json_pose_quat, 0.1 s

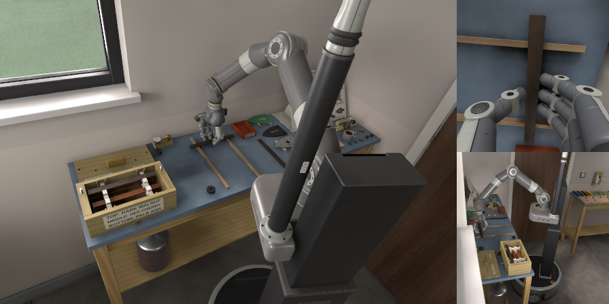R 598 256 27, -3 -1 -100, 91 41 -3, 19, tips 0 -23 176, 30 20 178, 0 20 178, -30 19 179. Base. Camera -500 416 866, 75 -17 -63, -13 -99 11
{"arm": {"position": [0.598, 0.256, 0.027], "rotation": [0.008, -0.543, -0.840, 0.014], "gripper": 0.019, "thumb": [0.000, -0.023, 0.176], "index": [0.030, 0.020, 0.178], "middle": [0.000, 0.020, 0.178], "ring": [-0.030, 0.019, 0.179]}, "base": [0.000, 0.000, 0.000]}

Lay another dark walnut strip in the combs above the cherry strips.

{"arm": {"gripper": 0.003, "thumb": [0.000, -0.014, 0.173], "index": [0.030, 0.016, 0.177], "middle": [0.000, 0.016, 0.177], "ring": [-0.030, 0.016, 0.177]}}
